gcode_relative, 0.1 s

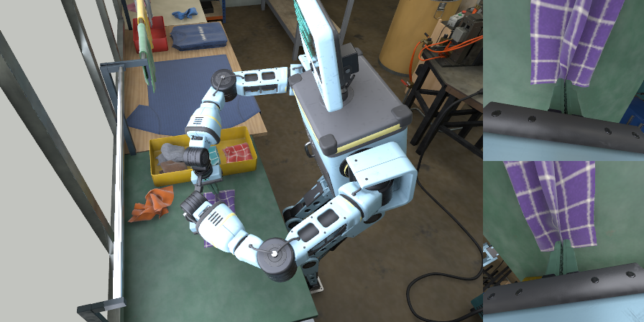R 465 -53 46, -27 4 -96, 96 -11 -27, 2. L 486 144 45, -28 2 -96, -95 11 28, 2. Base. Camera 522 714 1086, -14 -65 -75, -98 19 2

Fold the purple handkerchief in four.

T1 G91 G1 X3.0 Y-0.3 Z-4.0 A0.3 B0.1 C-0.1 S0.0
T2 G91 G1 X3.2 Y-0.2 Z-4.6 A0.0 B0.2 C0.0 S0.0
